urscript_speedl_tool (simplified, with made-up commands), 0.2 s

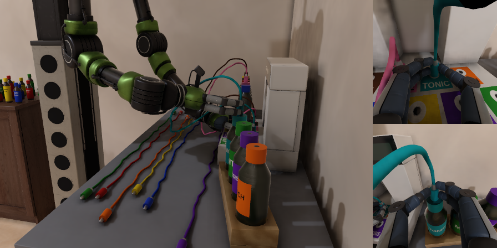R 133 174 733, 98 17 -9, -8 -4 -100, 8, tips 0 -15 143, 12 9 146, -12 12 146. L 226 303 957, 92 12 -38, -39 4 -92, 8, tips 0 13 143, 12 -11 146, -12 -14 146. Base. Camera 396, 0 29 96, 100 0 0

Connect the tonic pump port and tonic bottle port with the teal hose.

right: speedl(in_tool([-0.001, 0.001, -0.002, 0.00, 0.00, 0.00]), a=5)
right: rq_move(255)
right: set_thumb([0.000, -0.008, 0.011])
right: set_index([0.000, 0.010, 0.007])
right: set_middle([0.000, 0.013, 0.010])
left: speedl(in_tool([-0.003, 0.003, -0.011, 0.00, 0.00, 0.00]), a=5)
left: rq_move(255)
left: set_thumb([0.000, 0.011, 0.009])
left: set_index([0.000, -0.007, 0.002])
left: set_middle([0.000, -0.009, 0.007])
set_base([0.000, 0.000, 0.00])
